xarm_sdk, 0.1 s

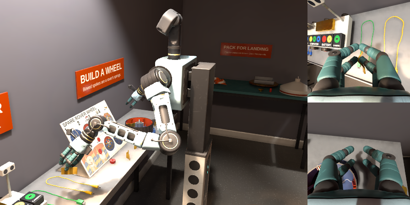R 455 -338 166, 65 -17 -74, 0 -97 23, 20, tips 19 -18 131, 19 18 131, -19 18 131, -19 -18 131. L 355 516 164, 49 41 -77, 10 -90 -42, 0, tips 19 7 131, 19 -7 130, -19 -9 131, -19 8 131. Base. Camera -326 1339 762, 32 -90 -30, -94 -34 2
right.set_servo_cartesian([455.1, -338.1, 166.4, 163.0, -39.2, 10.8])
right.set_gripper_position(151)
right.move_thumb(18.6, -18.1, 130.7)
right.move_index(18.6, 17.9, 130.7)
right.move_middle(-18.6, 17.8, 131.2)
right.move_ring(-18.6, -17.6, 130.7)
left.set_servo_cartesian([354.9, 516.1, 164.3, -151.4, -29.0, -8.8])
left.set_gripper_position(0)
left.move_thumb(18.6, 6.9, 130.6)
left.move_index(18.6, -6.6, 130.3)
left.move_middle(-18.6, -8.9, 131.1)
left.move_ring(-18.6, 8.3, 131.4)
base.move(0.0, 0.0, 0.0)

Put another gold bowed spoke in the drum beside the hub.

right.set_servo_cartesian([455.0, -338.3, 166.3, 163.0, -39.2, 10.9])
right.move_thumb(19.1, -17.9, 130.2)
right.move_index(18.6, 18.7, 130.9)
right.move_middle(-18.6, 18.2, 131.3)
left.set_servo_cartesian([352.6, 518.7, 166.2, -148.1, -28.9, -7.5])
left.move_thumb(18.6, 5.4, 130.1)
left.move_index(18.6, -4.1, 129.1)
left.move_middle(-18.6, -3.1, 128.8)
left.move_ring(-18.6, 2.4, 129.1)
base.move(0.0, 0.2, 0.0)
